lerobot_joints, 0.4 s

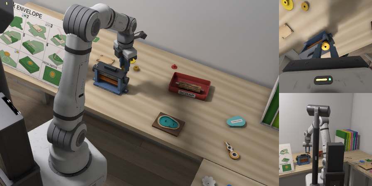R joints -23 15 113 0 52 -152, 478 179 129, 0 0 -100, -9 -100 0, 25. Torso joints 401. Base. Camera -347 -748 1205, 50 50 -70, 74 -67 6
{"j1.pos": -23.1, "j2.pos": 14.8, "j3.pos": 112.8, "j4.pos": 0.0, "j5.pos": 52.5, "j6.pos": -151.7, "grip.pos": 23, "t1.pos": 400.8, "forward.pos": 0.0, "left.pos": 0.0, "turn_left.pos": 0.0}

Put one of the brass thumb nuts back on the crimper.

{"j1.pos": -23.2, "j2.pos": 15.1, "j3.pos": 113.0, "j4.pos": 0.1, "j5.pos": 52.0, "j6.pos": -151.5, "grip.pos": 12, "t1.pos": 400.8, "forward.pos": 0.0, "left.pos": 0.0, "turn_left.pos": 0.0}
